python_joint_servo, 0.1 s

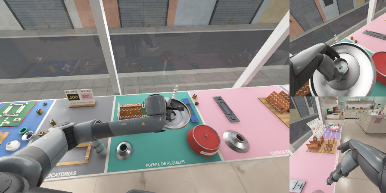R joints -31 52 53 104 -138 67 -104, 397 -680 333, 59 0 -81, 1 -100 0, 96, tips 17 -13 122, 29 106 123, 6 107 125, -18 107 121. L joints 40 29 -63 114 16 -75 86, 510 -82 220, -1 -33 -94, -100 4 0, 53, tips 17 -7 124, 26 -77 125, 6 -75 125, -14 -43 56. Torso joints 723. Base. Camera 130 9 729, 69 8 -72, 11 -99 0
right.servo_j([-0.539, 0.910, 0.924, 1.807, -2.417, 1.166, -1.813])
right.gripper.move(0.096)
right.move_thumb(0.017, -0.013, 0.122)
right.move_index(0.029, 0.106, 0.123)
right.move_middle(0.006, 0.107, 0.125)
right.move_ring(-0.018, 0.107, 0.121)
left.servo_j([0.700, 0.514, -1.102, 1.995, 0.279, -1.312, 1.503])
left.gripper.move(0.053)
left.move_thumb(0.017, -0.007, 0.124)
left.move_index(0.026, -0.077, 0.125)
left.move_middle(0.006, -0.075, 0.125)
left.move_ring(-0.014, -0.043, 0.056)
torso.move(0.723)
base.move(0.000, 0.000, 0.000)

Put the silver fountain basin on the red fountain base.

right.servo_j([-0.540, 0.907, 0.924, 1.807, -2.416, 1.164, -1.814])
left.servo_j([0.741, 0.396, -1.171, 1.872, 0.255, -1.261, 1.497])
left.gripper.move(0.038)
left.move_thumb(0.020, -0.042, 0.118)
left.move_index(0.025, -0.059, 0.121)
left.move_middle(0.006, -0.058, 0.119)
torso.move(0.724)
